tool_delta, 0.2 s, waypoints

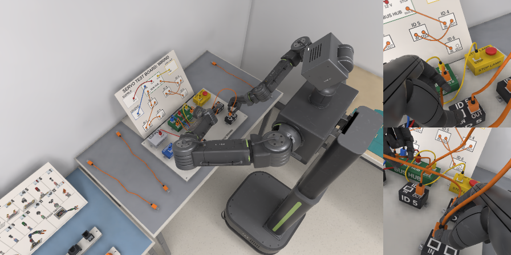R 192 1180 879, -31 90 -30, -74 -3 67, 2, tips 12 29 105, 14 49 105, 5 38 53, -8 36 47, -18 35 43. L 48 1159 845, 32 89 34, 75 -2 -66, 18, tips 13 -18 104, 13 -61 105, 5 -36 62, -8 -34 56, -18 -33 49. Base. Camera 2067, -1 84 55, 100 2 0

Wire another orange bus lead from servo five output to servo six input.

R501500501499500500498t503515495i501487495m500500500r500499500l500500500 L510539465499500500499t500500500i500501500m500500500r500500500l501500500 B500500500
